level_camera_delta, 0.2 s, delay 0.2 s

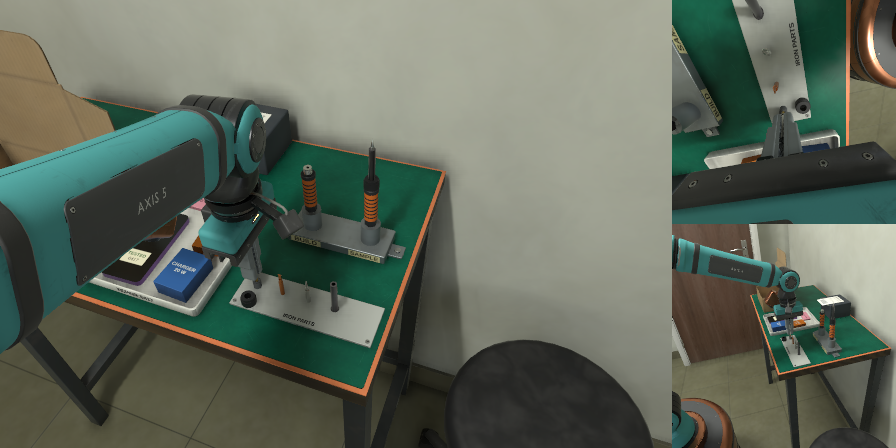R -137 540 454, 0 100 0, -36 0 -93, 3. Camera 582, -2 71 71, 100 3 0

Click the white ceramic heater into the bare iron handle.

R524422536500500500497
